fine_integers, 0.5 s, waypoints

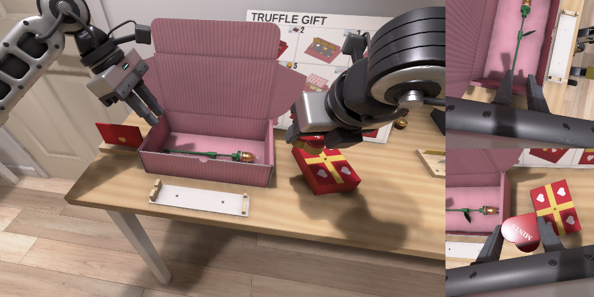R 430 -92 945, 50 12 -86, 24 -97 0, 53. L 462 215 933, 6 -44 -89, -100 0 -7, 22. Base. Head 9 45. Camera 121 13 1198, 70 11 -70, 16 -99 0
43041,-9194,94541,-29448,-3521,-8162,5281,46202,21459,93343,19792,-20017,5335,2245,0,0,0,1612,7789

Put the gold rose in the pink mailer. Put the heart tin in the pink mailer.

47996,1247,93356,-29837,-2202,-8255,4281,47105,33029,93879,19663,-20170,4373,2845,-2,0,0,1600,7788
